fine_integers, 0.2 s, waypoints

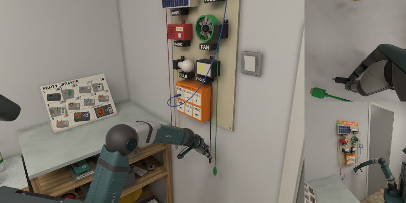R 640 -304 778, 15 -61 -78, 97 24 0, 0, tips 15 39 125, 16 56 126, 7 43 71. Base. Camera -365 -377 1454, 88 30 -36, 30 -95 -7
64046,-30353,77830,15757,20100,-5572,0,1511,3884,12491,1593,5621,12593,664,4331,7055,0,0,0

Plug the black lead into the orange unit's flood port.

64051,-30358,77834,15754,20103,-5565,0,1511,4584,12292,1693,4921,12393,664,4331,6755,11,0,1
